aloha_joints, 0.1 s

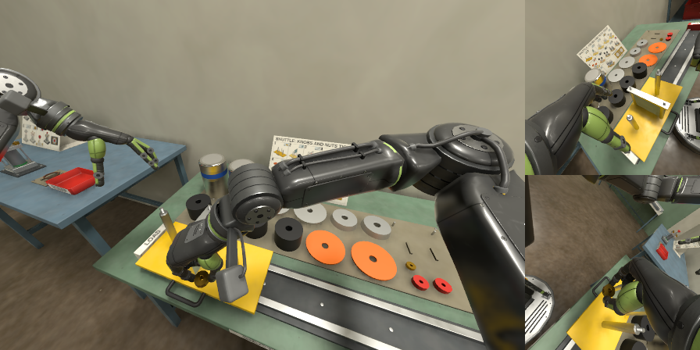R joints 109 14 -92 118 97 -48 17, 275 118 269, 1 1 -100, -1 100 1, 12, tips 15 28 124, 15 65 125, 6 45 63, -10 43 56, -22 42 51. L joints 85 58 -46 76 108 -101 -20, 474 335 374, -19 -15 -97, -64 77 0, 96, tips 15 12 123, 21 -106 124, 4 -106 125, -13 -107 122, -28 -104 102. Torso joints 396. Base. Head 0 34. Camera 109 0 617, 83 0 -57, 0 -100 0
[1.486, 1.020, -0.806, 1.324, 1.880, -1.768, -0.350, 1.00, 0.015, 0.012, 0.123, 0.021, -0.106, 0.124, 0.004, -0.106, 0.125, -0.013, -0.107, 0.122, -0.028, -0.104, 0.102, 1.898, 0.246, -1.601, 2.066, 1.685, -0.832, 0.300, 0.13, 0.015, 0.028, 0.124, 0.015, 0.065, 0.125, 0.006, 0.045, 0.063, -0.010, 0.043, 0.056, -0.022, 0.042, 0.051, 0.396, 0.000, 0.000, 0.000, 0.001, 0.600]

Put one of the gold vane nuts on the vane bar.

[1.486, 1.019, -0.806, 1.323, 1.880, -1.768, -0.350, 1.00, 0.015, 0.012, 0.123, 0.021, -0.106, 0.124, 0.004, -0.106, 0.125, -0.013, -0.107, 0.122, -0.028, -0.104, 0.102, 1.897, 0.246, -1.600, 2.064, 1.686, -0.833, 0.298, 0.00, 0.015, 0.038, 0.122, 0.017, 0.054, 0.123, 0.006, 0.045, 0.063, -0.010, 0.043, 0.056, -0.021, 0.041, 0.052, 0.396, 0.012, 0.047, -0.075, 0.003, 0.600]
